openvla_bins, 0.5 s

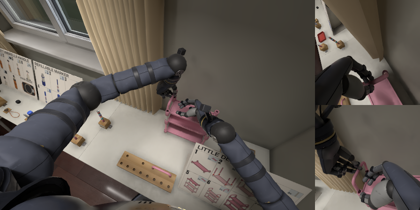R 102 18 637, -74 7 67, 42 -73 54, 24, tips 15 27 124, 24 66 125, 6 66 125, -10 40 66, -21 39 59. L 72 -51 688, 46 53 71, 82 6 -57, 6, tips 15 -35 124, 24 -55 126, 7 -56 125, -10 -43 56, -22 -42 51. Base. Camera 846, 0 -60 -80

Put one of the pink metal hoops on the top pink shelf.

128 128 128 128 128 128 63 128 128 128 128 128 128 128 128 128 128 128 128 128 128 128 124 131 135 122 135 113 0 128 128 128 128 128 128 128 128 128 128 128 128 128 128 128 128 128 128
